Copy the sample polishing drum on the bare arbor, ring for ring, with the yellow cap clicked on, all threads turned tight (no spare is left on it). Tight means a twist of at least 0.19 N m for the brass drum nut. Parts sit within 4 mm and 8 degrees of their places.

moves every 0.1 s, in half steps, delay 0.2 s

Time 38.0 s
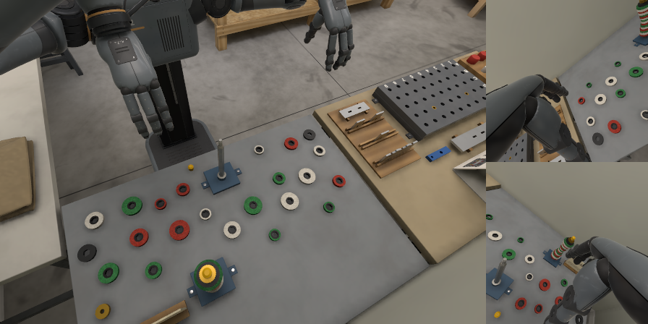C560 R463598338500600500545500411096t517487622i529606624m506607625r482607621e371587346 L561605396500600500456500590096t517513622i529394623m506393625r482393621e554613490

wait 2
R500502504503500498500
R504504511508500493500
R509506518513502490500e491504501
R510508524520502486500e489504502
R512510532526504482500e485508502
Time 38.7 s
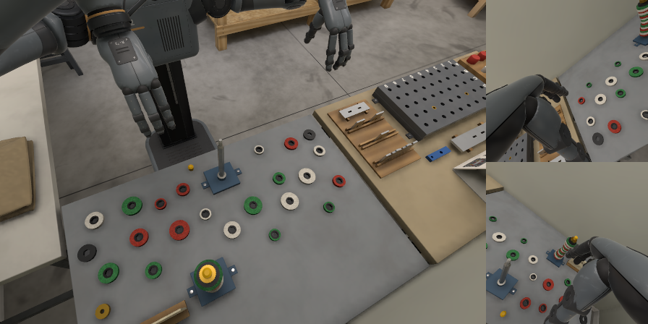C560 R464598340504600504545502411096t517487622i529606624m506607625r482607621e371588346 L561605396500600500456500590096t517513622i529394623m506393625r482393621e554613490

R515510540532506479500e485512502
R515506547539506476500e479514503
R516500553546510472500e479518503
R517492560553514472500e477514505
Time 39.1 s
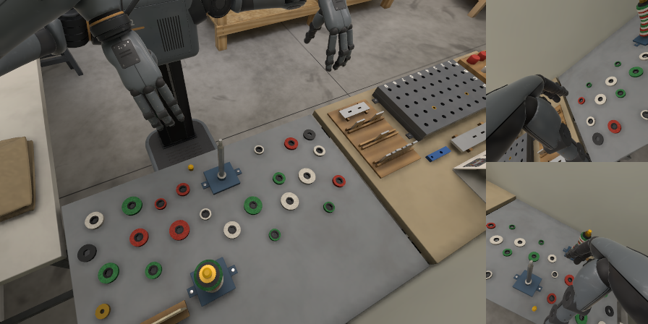C560 R467600347515597521543512411096t517487622i529606623m506607625r482607621e368589346 L561605396500600500456500590096t517513622i529394623m506393625r482393621e554614490

R515484563562516472500e474516507
R515474563571520471500e472520508
R513462560580526473500e470520509
R510448552589530477500e467518511
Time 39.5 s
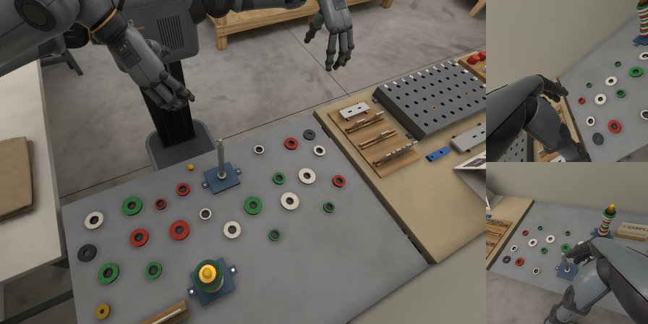C560 R471597362540572557540543419096t517487622i529606623m506607625r482607621e363592347 L561605396500600500456500590096t517513622i529394623m506393625r482393621e554613490

R508434540597532479500e466518513
R506424525604534482500e467516515
R504416502611538487500e465516516
R503410477619540492500e464514517
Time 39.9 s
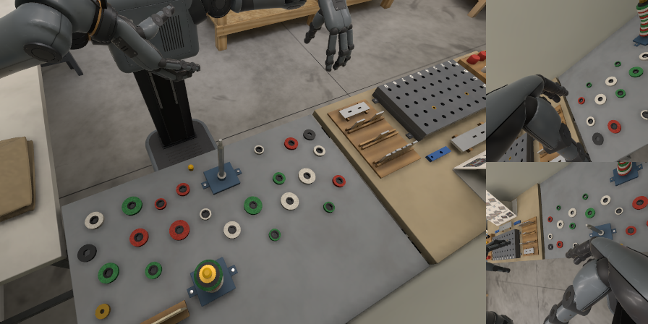C560 R474583373563517576534581453096t517487622i529606623m506607625r482607621e357596350 L561605396500600500456500590096t517513622i529394623m506393625r482393621e554614490

R501412451624540493500e466508521
R498416419630542494500e468504521
R495428391633544497500e468502521
R488444367635546496500e470496523
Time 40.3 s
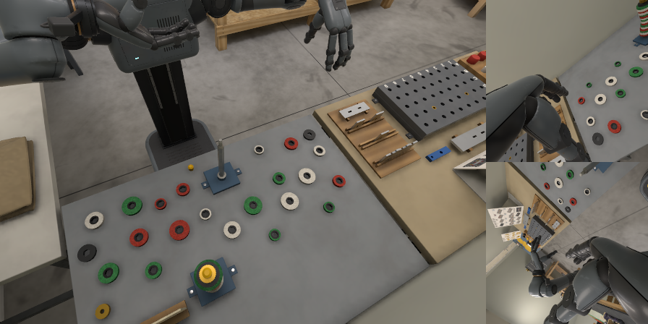C560 R475562365582458539535590524096t517487622i529606623m506607625r482607621e349598354 L561605396500600500456500590096t517513622i529394623m506393625r482393621e554614490

R478466347639546494500e471492525
R466490336640546492500e469490526
R454518334639548491500e473488525
R442546341637550487500e474486527
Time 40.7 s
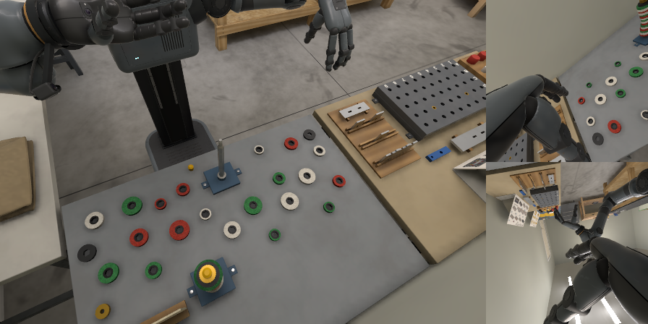C560 R473551338582451470552543574096t517487622i529606623m506607625r482607621e343597358 L561605396500600500456500590096t517513622i529394623m506393625r482393621e554613490

R430570353633552485500e476486526
R420590371630552483500
R413600391624554481500
R407606411617556481500
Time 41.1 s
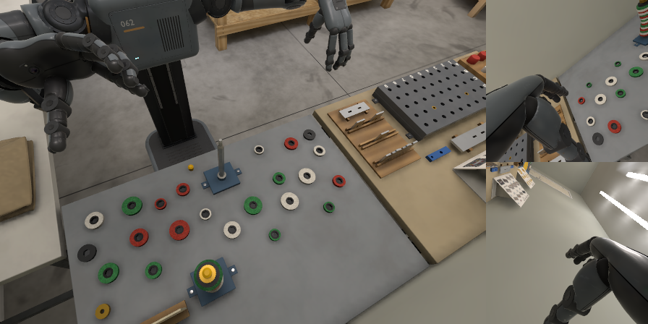C560 R461562302559508420577464553096t517487622i529606623m506607625r482607621e338593364 L561605396500600500456500590096t517513622i529394623m506393625r482393621e554613490

R401602433609556479500
R398596452599556478500
R400586467590554479500
R406572480581550479500
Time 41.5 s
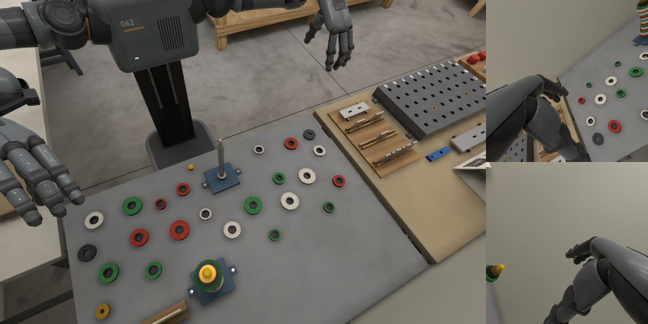C560 R440586283535569436574438475096t517487622i529606623m506607625r482607621e334590369 L561605396500600500456500590096t517513622i529394623m506393625r482393621e554613490

R413558487572546480500
R421546494561542482500
R430536500552538482500
R439526504546534484500
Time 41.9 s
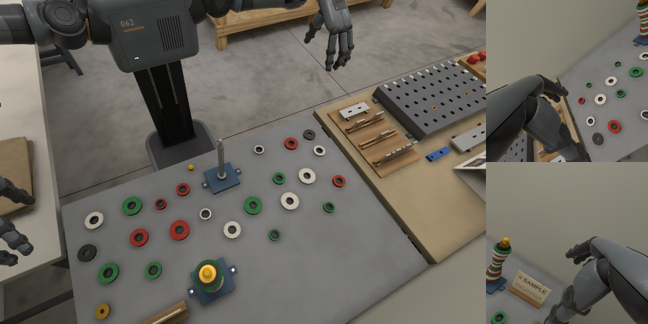C560 R418605279533592480541466415096t517487622i529606623m506607625r482607621e331587374 L561605396500600500456500590096t517513622i529394623m506393625r482393621e554613490

R450516507540528485500
R459510506534522487500
R468506505526518489500
R477504505521514492500
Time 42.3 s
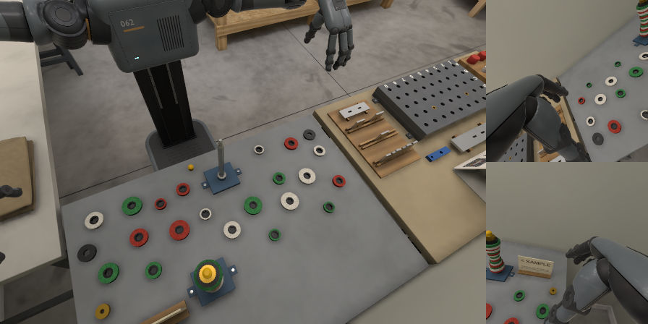C560 R406610281543590502517494402096t517487622i529606623m506607625r482607621e330585377 L561605396500600500456500590096t517513622i529394623m506393625r482393621e554613490

R484502505515510493500
R490502503510506497500
hold
R500500500500500500500
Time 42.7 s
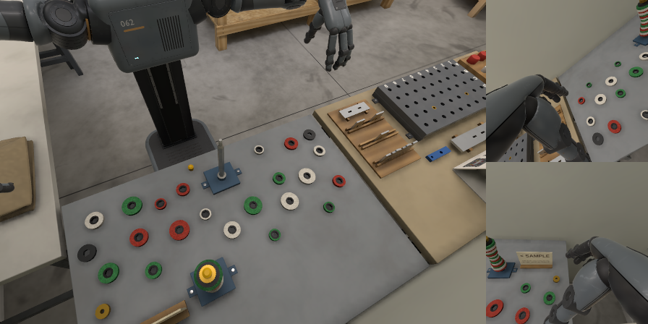C560 R402611282549587510508507401096t517487622i529606623m506607625r482607621e329584378 L561605396500600500456500590096t517513622i529394623m506393625r482393621e554613490

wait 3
Lm500504500
Lm500524498r501516502
Lm500551481r504543493
Li500501500m500556457r505562466
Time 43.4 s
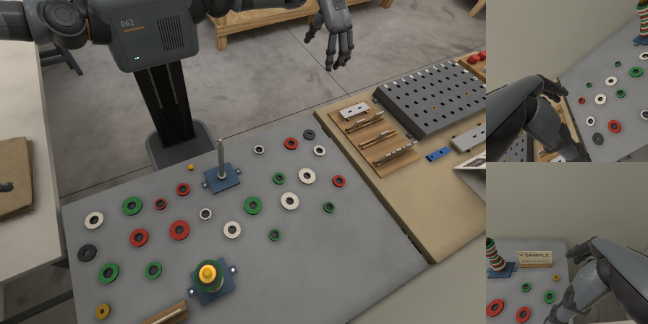C560 R402611282549587511507508401096t517487622i529606623m506607625r482607621e329584378 L561605396500600500456500590096t517513622i529394623m506395625r482393621e554613490

Lm500536456r503549448
Lm500514472r501525457
Lr500505479
Lm500502495r500501493
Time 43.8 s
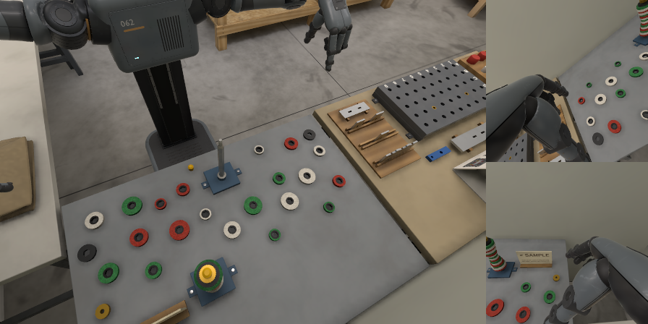C560 R402611282549587511507508401096t517487622i529606623m506607625r482607621e329584378 L561605396500600500456500590072t517513622i529395624m506454582r487459582e554613490

Lr500499495
Rm500496500 Lm500500497
Rm500476498r501484502
Rm500449481r504457493
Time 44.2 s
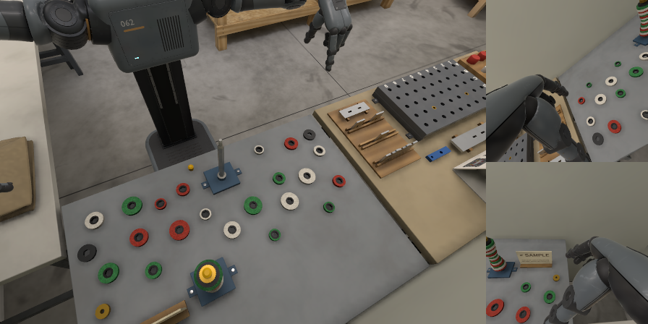C560 R402611282549587511507508401096t517487622i529606623m506607625r482607621e329584378 L561605396500600500456500590071t517513622i529395624m506456575r487460568e554613490

Ri500499500m500444457r505438466
Rm500463456r503450448
Rm500486472r501476454
hold
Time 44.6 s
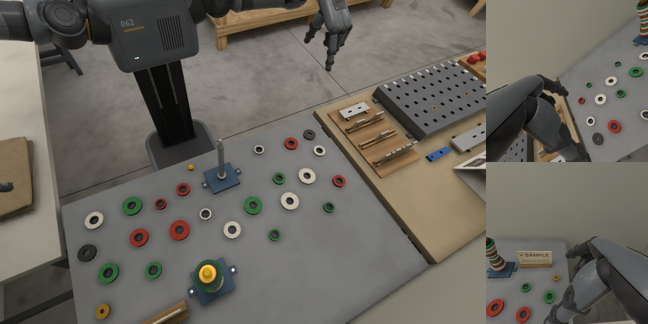C560 R402611282549587511507508401074t517487622i529605624m506550596r487552603e329584378 L561605396500600500456500590071t517513622i529395624m506456575r487459567e554613490

Rm500499495
R500502500t500501500i500496501r500500498 Lt500498500i500504501
R500536500t500507502i499488502 L499508494499500503500t500493502i499512502
R500582500t500512502i499484499 L499520482t500488502i499516502
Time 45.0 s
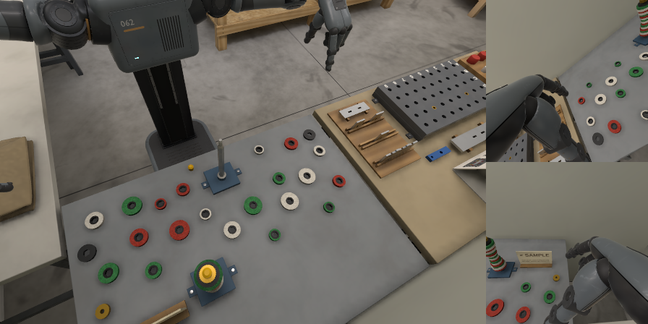C560 R402611282549587510507508401071t517487622i529605624m506544577r487540568e329584378 L561605396500600500456500590071t517513622i529395624m506456575r487459567e554613490

R500610500t500514501i499486496 L498538462498502508500t500486501i499512500
R500614500i499489490 L495556442497504514500i500503499
R500614500t500506500i500495493 L495570433495504515500t500494500i500501500
R500612500i500497495 L494576429493502516500
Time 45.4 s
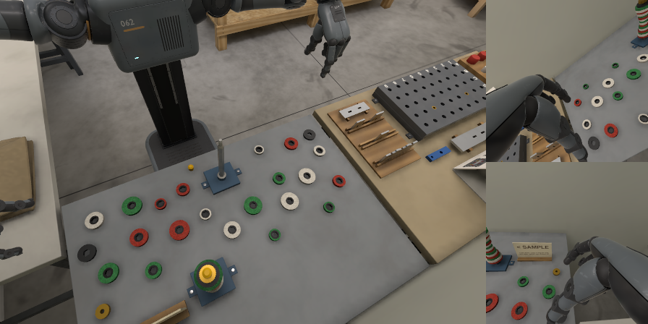C560 R402625282549587511507508401053t517496624i527588623m506544575r487540567e329584379 L560610392497600499456499590054t517504624i527410625m506456575r487459567e554613490

R499612503t500501496 L493576427492502519500t500502499i500503501
R499612503t500506492 L493576427492504519500t500494501i499514500m500500498r500500499
R500614500t500505493 L492578425494504518500t500501500i500499500m500500499r500501500e507544449
R500612500t500504493 L494580424493504516500t500486500i499510500m500500498r500500499
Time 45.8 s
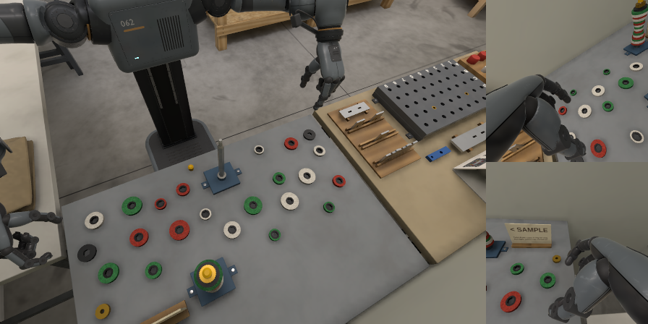C560 R402653282549587511507508401043t517504623i527582615m506544575r487540567e328589377 L559628376483598496459496591047t517498624i527412626m506456575r487459567e556614485

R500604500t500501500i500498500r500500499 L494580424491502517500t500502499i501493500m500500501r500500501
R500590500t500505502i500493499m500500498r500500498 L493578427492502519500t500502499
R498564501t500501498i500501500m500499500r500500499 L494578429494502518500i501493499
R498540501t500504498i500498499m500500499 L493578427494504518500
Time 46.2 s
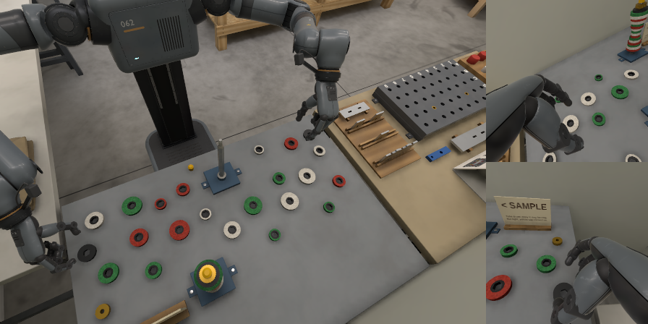C560 R402676282549587511507508401037t517509617i527581615m506544575r487540567e329599372 L557645360470595493462495592038t517491624i527417626m506456574r487460566e556624474

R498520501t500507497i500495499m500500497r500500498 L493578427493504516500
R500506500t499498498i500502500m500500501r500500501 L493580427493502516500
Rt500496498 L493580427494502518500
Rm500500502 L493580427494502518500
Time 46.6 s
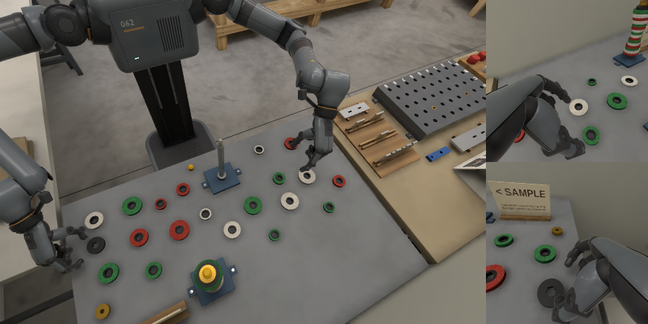C560 R402684282549587510507508401031t517514615i527578614m506544574r487540566e330605371 L556659346459591491465493593045t517496624i527412625m506456575r487460567e554635461

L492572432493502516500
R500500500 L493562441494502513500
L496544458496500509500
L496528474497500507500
